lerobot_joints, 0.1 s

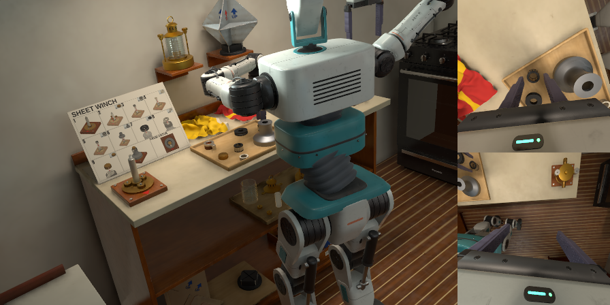R joints 7 120 23 104 -51 108 -155, 311 -402 1218, 0 0 -100, 0 -100 0, 128. L joints 84 0 -87 61 83 -89 -41, 526 -27 908, 1 0 -100, -98 19 -1, 54. Torso joints 381. Base. Camera -1112 752 1648, 84 -31 -44, -40 -90 -13
{"right_j1.pos": 6.7, "right_j2.pos": 120.2, "right_j3.pos": 23.4, "right_j4.pos": 103.6, "right_j5.pos": -51.5, "right_j6.pos": 108.4, "right_j7.pos": -155.1, "right_grip.pos": 100, "left_j1.pos": 83.9, "left_j2.pos": 0.4, "left_j3.pos": -87.3, "left_j4.pos": 60.8, "left_j5.pos": 83.2, "left_j6.pos": -89.0, "left_j7.pos": -40.6, "left_grip.pos": 42, "t1.pos": 380.7, "forward.pos": 0.0, "left.pos": 0.0, "turn_left.pos": 0.0}

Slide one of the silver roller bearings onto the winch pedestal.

{"right_j1.pos": 6.7, "right_j2.pos": 120.2, "right_j3.pos": 23.4, "right_j4.pos": 103.6, "right_j5.pos": -51.5, "right_j6.pos": 108.4, "right_j7.pos": -155.1, "right_grip.pos": 100, "left_j1.pos": 82.2, "left_j2.pos": 0.1, "left_j3.pos": -87.9, "left_j4.pos": 59.5, "left_j5.pos": 82.1, "left_j6.pos": -87.6, "left_j7.pos": -41.4, "left_grip.pos": 42, "t1.pos": 380.7, "forward.pos": 0.0, "left.pos": 0.0, "turn_left.pos": 0.0}
